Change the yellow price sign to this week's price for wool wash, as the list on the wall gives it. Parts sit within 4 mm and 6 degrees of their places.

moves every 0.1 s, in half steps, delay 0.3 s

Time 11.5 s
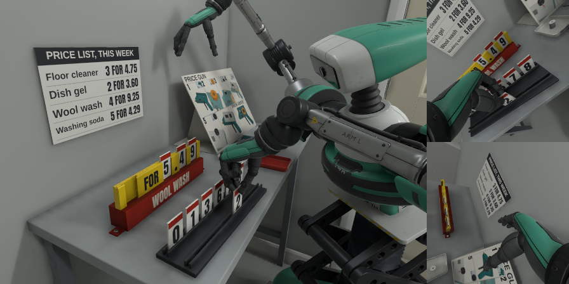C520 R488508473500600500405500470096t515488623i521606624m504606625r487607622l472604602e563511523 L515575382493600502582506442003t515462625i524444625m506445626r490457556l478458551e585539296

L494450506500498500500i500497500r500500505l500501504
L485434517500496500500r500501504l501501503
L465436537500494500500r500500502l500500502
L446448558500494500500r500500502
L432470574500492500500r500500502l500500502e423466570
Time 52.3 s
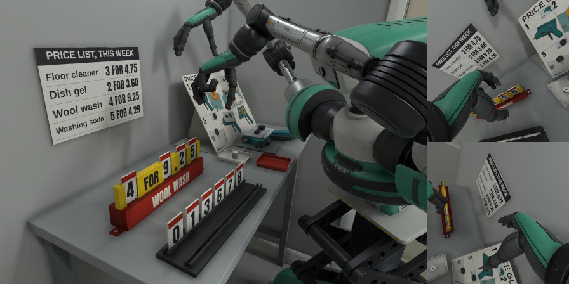C520 R487508473500600500405500470096t515488623i521606624m504606625r487607622l472604602e563511523 L501536423493600502591508458060t514491625i524416626m506416625r490460566l479461560e560513336

done
